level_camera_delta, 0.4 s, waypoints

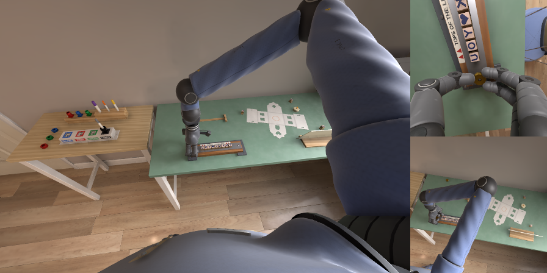R -59 675 449, 0 100 -1, -16 -1 -99, 13, tips 0 -19 157, 15 15 159, -15 20 160. Base. Camera 1504, 0 78 62, 100 0 0

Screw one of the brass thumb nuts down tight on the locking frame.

R500500500500580499487t500512493i500490495m500486494 B500500500
